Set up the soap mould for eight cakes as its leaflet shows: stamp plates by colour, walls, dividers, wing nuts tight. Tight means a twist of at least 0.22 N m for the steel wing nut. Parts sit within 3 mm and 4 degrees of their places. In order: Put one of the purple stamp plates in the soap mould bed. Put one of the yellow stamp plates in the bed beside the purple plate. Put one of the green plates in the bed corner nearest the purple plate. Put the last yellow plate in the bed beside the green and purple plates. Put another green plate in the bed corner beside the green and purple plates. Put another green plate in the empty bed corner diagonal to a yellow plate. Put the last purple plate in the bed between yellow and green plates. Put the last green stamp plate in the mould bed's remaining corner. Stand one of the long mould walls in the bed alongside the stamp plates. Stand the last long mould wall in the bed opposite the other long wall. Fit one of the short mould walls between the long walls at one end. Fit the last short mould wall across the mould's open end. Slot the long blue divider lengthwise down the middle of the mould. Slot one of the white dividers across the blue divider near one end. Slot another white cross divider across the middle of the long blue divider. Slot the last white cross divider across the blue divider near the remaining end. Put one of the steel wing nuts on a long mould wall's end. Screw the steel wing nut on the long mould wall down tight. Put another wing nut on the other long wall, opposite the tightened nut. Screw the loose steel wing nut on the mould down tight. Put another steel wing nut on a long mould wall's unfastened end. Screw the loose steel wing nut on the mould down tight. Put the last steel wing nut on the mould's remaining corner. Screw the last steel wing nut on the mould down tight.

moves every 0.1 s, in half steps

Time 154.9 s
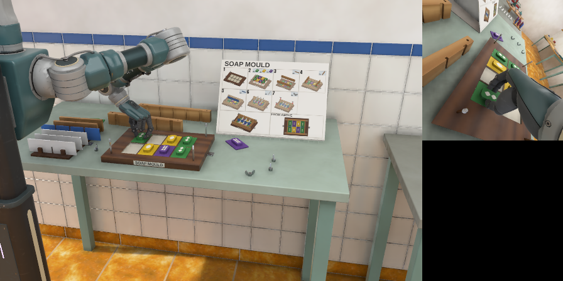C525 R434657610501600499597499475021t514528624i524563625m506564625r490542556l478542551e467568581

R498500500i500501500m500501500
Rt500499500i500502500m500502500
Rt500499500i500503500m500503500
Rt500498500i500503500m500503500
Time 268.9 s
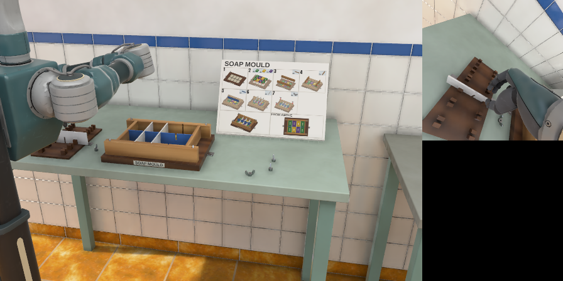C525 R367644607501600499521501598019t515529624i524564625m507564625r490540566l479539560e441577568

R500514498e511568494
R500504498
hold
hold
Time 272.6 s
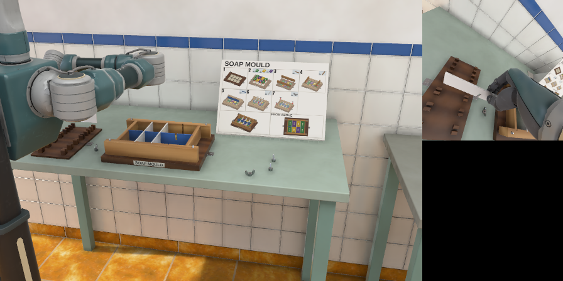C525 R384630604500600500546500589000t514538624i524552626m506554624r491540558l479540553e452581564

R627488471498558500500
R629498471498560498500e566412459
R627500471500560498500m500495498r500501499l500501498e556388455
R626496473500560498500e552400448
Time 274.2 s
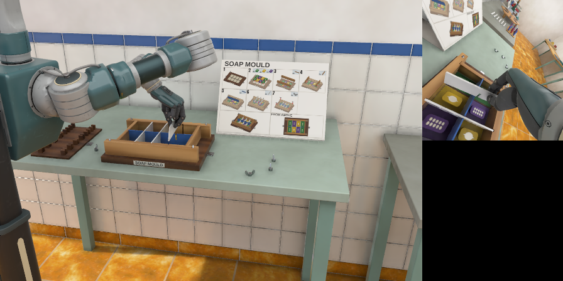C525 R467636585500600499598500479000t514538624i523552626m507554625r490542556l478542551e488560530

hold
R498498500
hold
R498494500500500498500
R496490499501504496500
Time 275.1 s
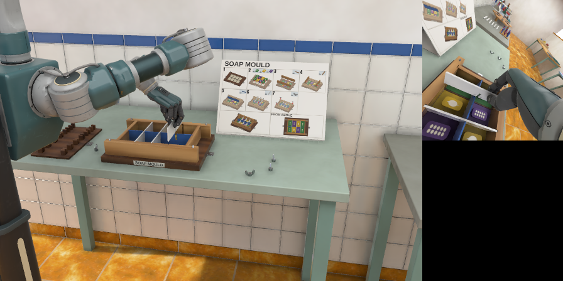C525 R466636586510600502595491472000t514538624i523552626m507554625r490542556l478542551e486560533

R496502499
hold
hold
R498502498500500498500
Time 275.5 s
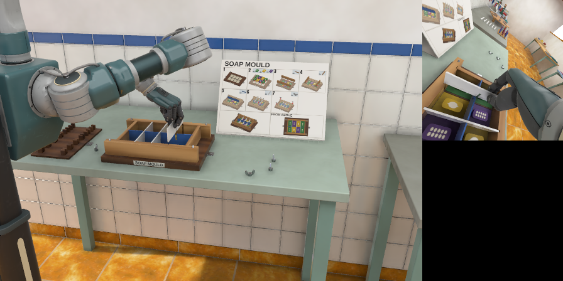C525 R467637586511599502595490470000t514538624i523552626m507554625r490542556l478542551e485559535

R496506497
R496508497501500496500
R498508500
R498508500
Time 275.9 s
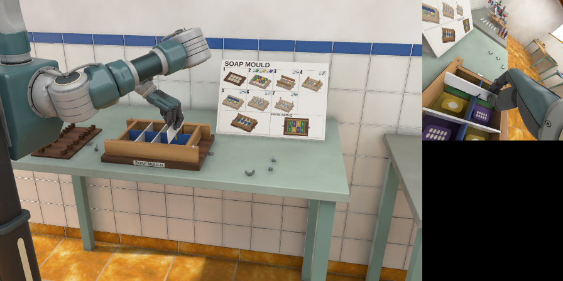C525 R467639585513599503595488470000t514538624i523552626m507554625r490542556l478542551e484560536

R498508500
R496506499
R496504499
R496504497
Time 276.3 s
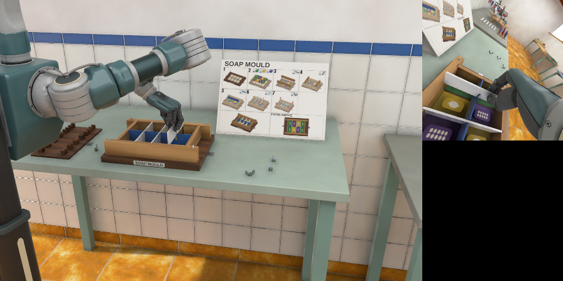C525 R466640586513599503595488470000t514538624i523552626m507554625r490542556l478542551e484561536

R498502498
hold
hold
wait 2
R496498499
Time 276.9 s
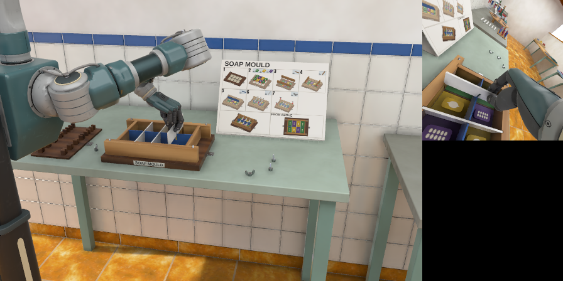C525 R467640585513599503595488470000t514538624i523552626m507554625r490542556l478542551e484561536

hold
hold
R496498499
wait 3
R498500500
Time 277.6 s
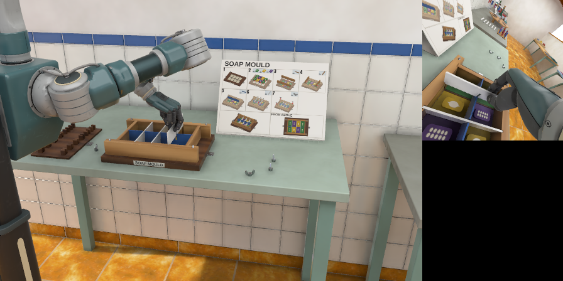C525 R466640585513599503595488470000t514538624i523552626m507554625r490542556l478542551e484561536

R498504500
R496508499
R496510499500502502500
R498510500
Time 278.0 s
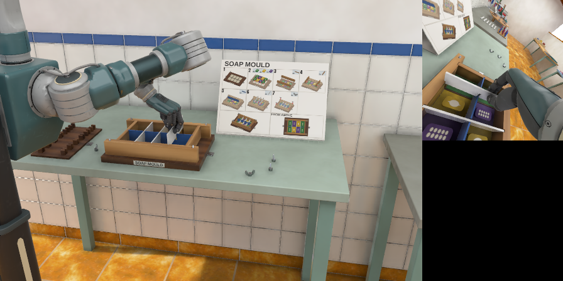C525 R466642586512599502594489469000t514539624i523552626m507554625r490542556l478542551e484562537

R498510500
R498510500
R496510499
R496510499
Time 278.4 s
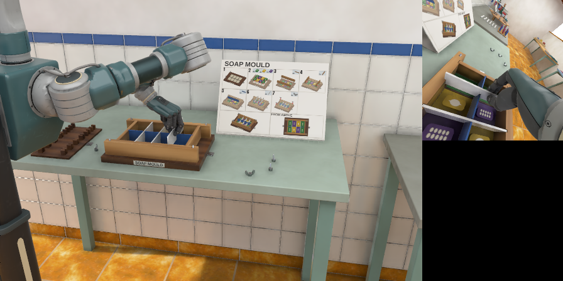C525 R466645586512599502594489469000t514539624i523552626m507554625r490542556l478542551e484563537

R498510500
R498510500
R496510499
R496510499
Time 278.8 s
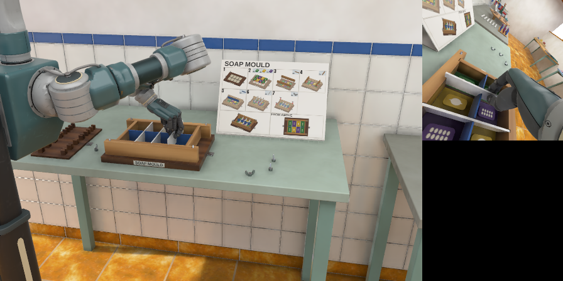C525 R466647586512599502594489469000t514539624i523552626m507554625r490542556l478542551e484565538

R498510500
R498510500
R496510499
R496510499
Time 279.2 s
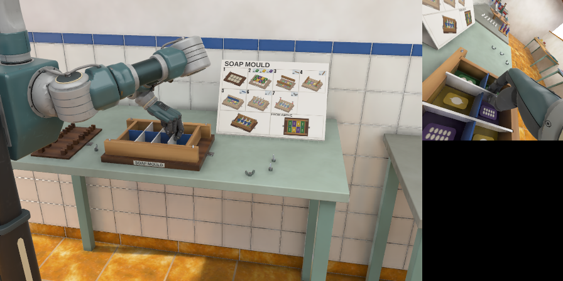C525 R466649586512599502594489469000t514539624i523552626m507554625r490542556l478542551e484566538

R498510500
R498508500t502510497i499493497r500501500
R496506499
hold
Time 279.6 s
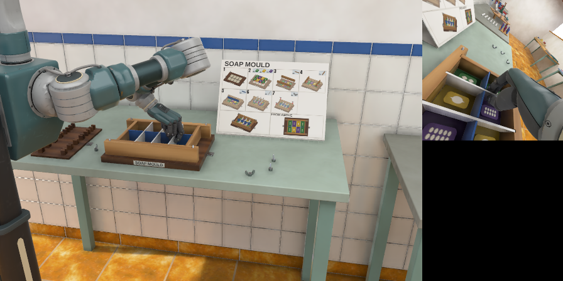C525 R466651586512599502594489469000t515539624i524552626m507554625r490543556l478542551e484567539

hold
R498500500t501507498i499495498m499496498
Rt500502499i499498499m500499499
Rt500499500i500501500m500501500
Rt500499500i500501500m500501500
Rt500498500i500502500m500502500
Rt500498500i500502500m500503500
Rt500496500i500504500m500504500
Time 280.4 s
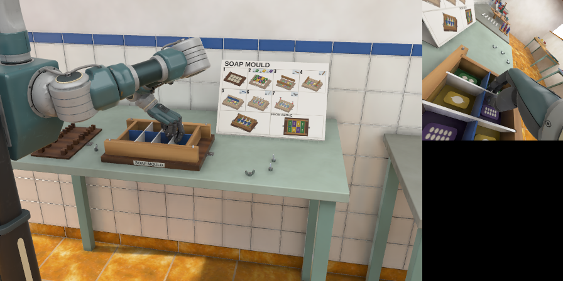C525 R466651586512599502595489469004t514536624i524555626m507557625r490543556l478542551e484567539

Ri500507500r500498502l500499502
Rt501498500r500497504l500499503
Ri499503499r500498507l501498506
Rm500501500l500500504
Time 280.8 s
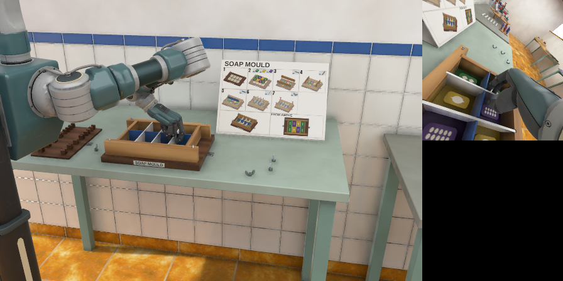C525 R466651586512599502595489469012t515533624i524561625m506560625r490540560l478540554e484567539

R496488499r500500504l500500502
R496472499l500500502
R498452500i500500501r500500502
R498438498r500500502
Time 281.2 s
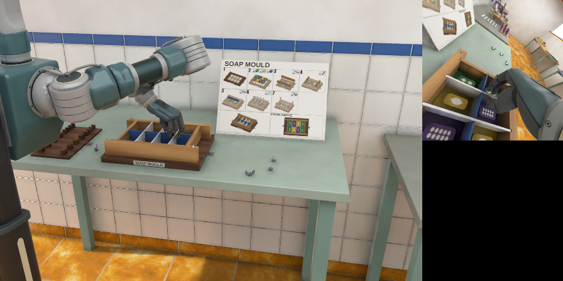C525 R466646586512599503595489469012t515533624i524561625m507561625r490540564l478540557e484565537

R496446497l500500501
R496462499l500500501
R498482500
hold
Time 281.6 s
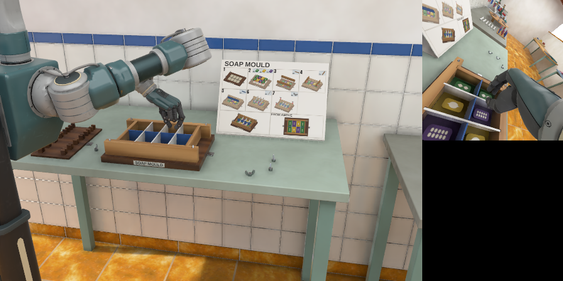C525 R466638586512599503594489469012t515533624i524561626m507561625r490540566l478540559e484560535

hold
Rl501499501
R496498499t500495501i500507501m499497498
Rt499482503i498522503m499486486
Rt500466502i496535501m499483468
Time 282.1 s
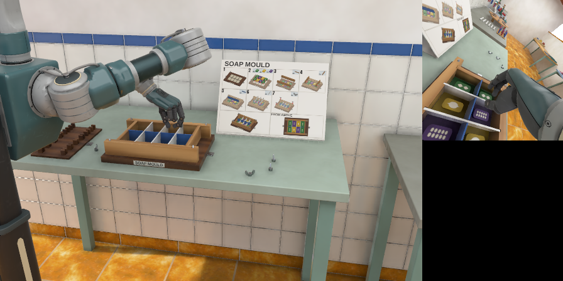C525 R466638586512599502594489469025t514522626i523575628m506551616r490540566l479539560e484560535

Rt500463499i492536497m500489459
Rt501472496i495524495m500496469
Ri496511496m501499485
Rm501499494
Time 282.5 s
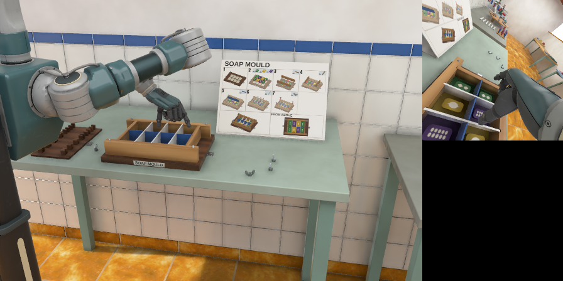C525 R466638586512599502594489469069t515489623i516605624m506543578r490540566l479539560e484560535

Rm501501495
hold
hold
hold
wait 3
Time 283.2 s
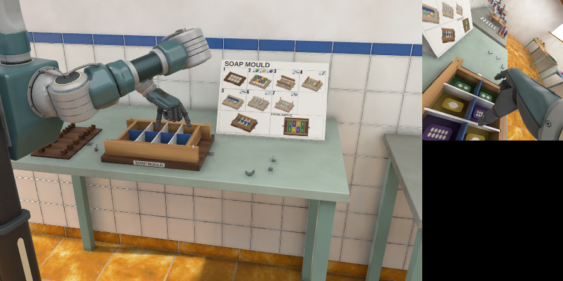C525 R466638586512599502594489469072t515488623i516606623m507544574r490540566l479539560e484560535

R498486498t500503501i499489502e498488498
R507474497t500509501i500483502
R532468491500498500500t500511501i500483501
R565472485t500512500i500487500
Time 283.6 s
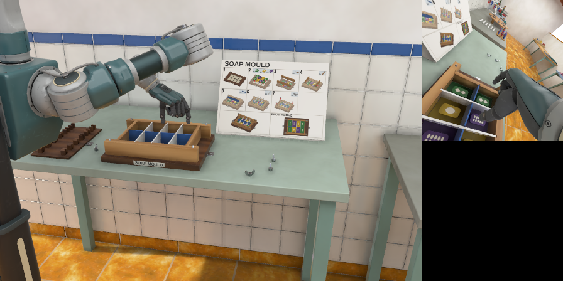C525 R471633585512599503595489470053t515498625i515588625m507544574r490540566l479539560e486557532

R597482478500496502500t500511500i500487500
R616492473498496502500t500512500i500487500
R622498472498496500500t500513500i500488500
R622498474498496500500t500511500i500488500
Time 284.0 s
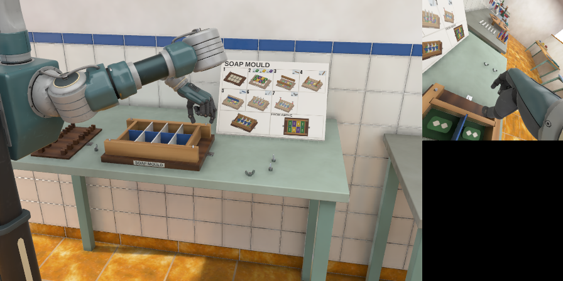C525 R496632579511599501596490472030t515513624i515573625m507544574r490540566l479539560e494557516

R622498474498496500500t500510500i500489500e524506431
R622498472498496500500t500509500i500496500e519506436
R622496472498496500500t500510500i500496500e521526439
R624498473498496500500t500511500e519536448
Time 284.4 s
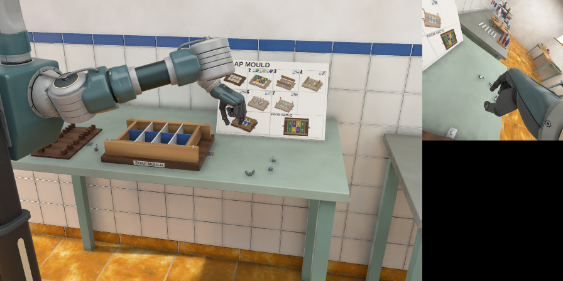C525 R522631574509600499597491476015t515524625i515565625m507544574r490540566l479539560e499560502

R624508473498496500500t500502499i500494499e513530462
R618520474500496500500t500501500i500499500e507518473
R603546477500496500500t500501500i500499500e508540489
R584572482t500506499i500497499m500500499r500500499l500500499e506548501
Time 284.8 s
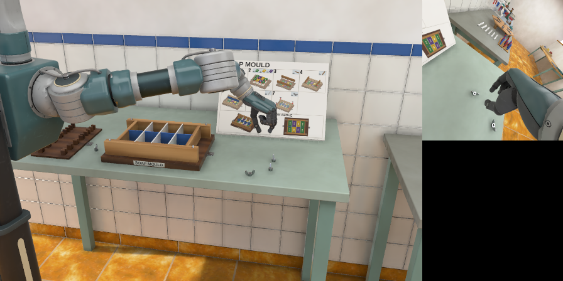C525 R546639568508600498597492478010t515528624i515562625m507544574r490540566l479539560e501566496

R555588487t500502500i500501500m500499500r500500501l500501500e503546517
R527584495500498498500t500502500i500499500r499500500l500501500
R506566499t500504499i500496499m500500499r500500499l500500499
R498542500t500501500i499500500m499500500r499500500l500499500
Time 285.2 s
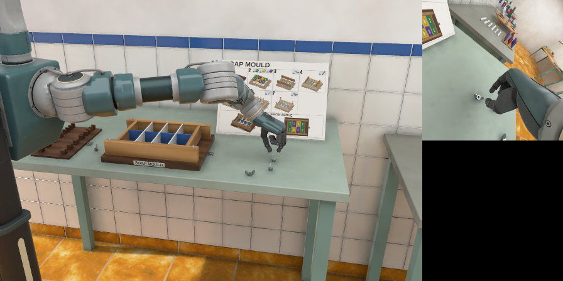C525 R552654567508600498598492480004t515532624i516559624m507543573r490540565l479539559e501573499

R496518501i500503501r500500501
Rm500500501r500500501l500500501
Rt500499501
hold
R498500500
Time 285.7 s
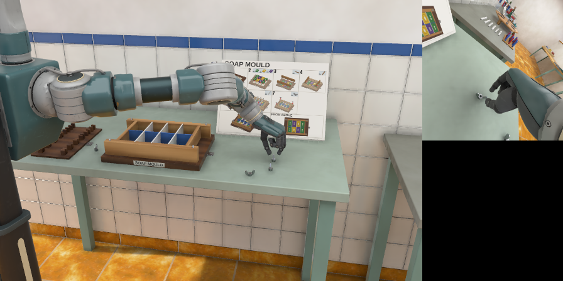C525 R552656567508600498597492479007t515531625i516563626m506544574r490540566l478539560e501575500

R496512499
R496524499
R496528499
R496526497t500504500i500496500
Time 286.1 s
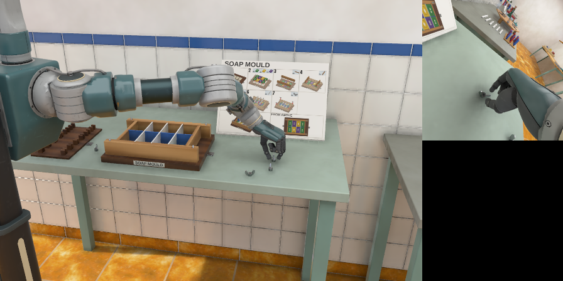C525 R552661567508600498598492479007t515531625i516563626m506544574r490540566l478539560e501576501

R496514499t500507500i500494500
Ri500494500
Rt500506500i501494500
Rt500506500i501494500
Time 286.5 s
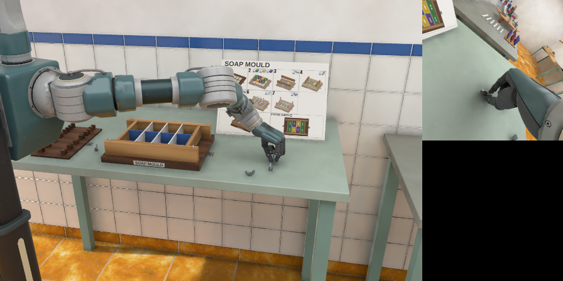C525 R552662567508600498598492479000t515538625i516556626m506544574r490540566l478539560e501577502

Rt500506499i501494499
R498496498t500508497i501491497r500500499l501500499
R498484498t502517493i503482492m500500497r500500497l501500497
R496468499t503526488i505475487
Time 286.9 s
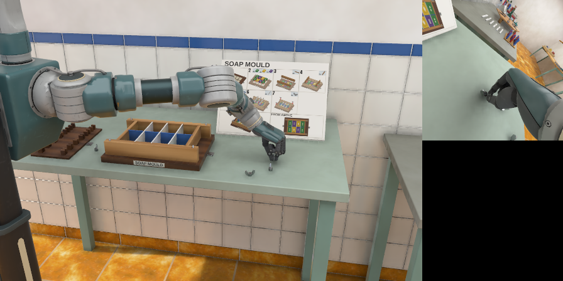C525 R552660567508600498597492479000t515540624i516553626m506544573r490540564l479539558e501577501

R491442503500502500500m500500497r500500497l501500497
R483418507i505475488m500500497r500500497l501500497
R466402521500502500500m500500497
R446400533500504500500m500500497r500500497l500500498
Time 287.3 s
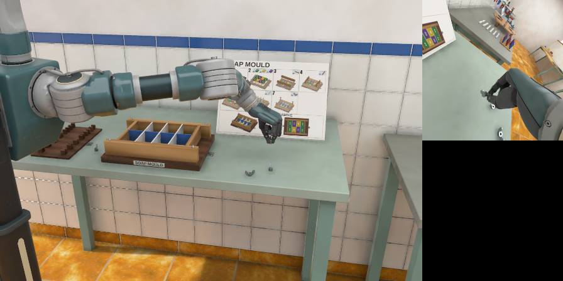C525 R547643570508600499597492478000t514541624i516553626m506544569r490540561l479539555e501571499

R422418552500506500500m500500497r500500497l500500498
R406444563498508502500e484470560
R394470571498508502500t504525488m500500497r500501497l500501498
R392488573498510500500
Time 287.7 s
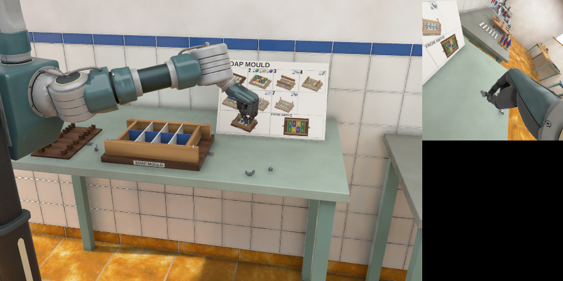C525 R528633584508600497596491472000t515541624i516553626m507544565r490540558l479540552e498565509

R391498571500510500500m500500497
R391498571500510500500
R391498571500508500500t504525489m500501498r499501499l500501499
R393502571500508502500
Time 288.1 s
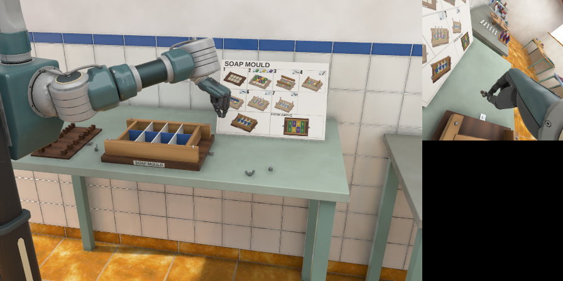C525 R506633599509600497594491466000t515541624i516553626m507544563r490541557l478541551e491565527

R408514561500508502500
R427526546500506500500r500502499l500501500
R459532524
R485528507
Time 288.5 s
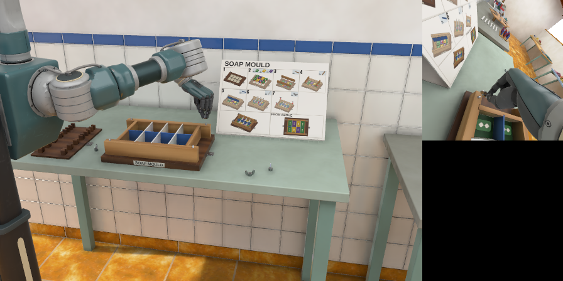C525 R493638608508600496592491463000t515541624i516553626m507545563r490543556l478542551e482569540

R496516499
hold
hold
hold
R498502500
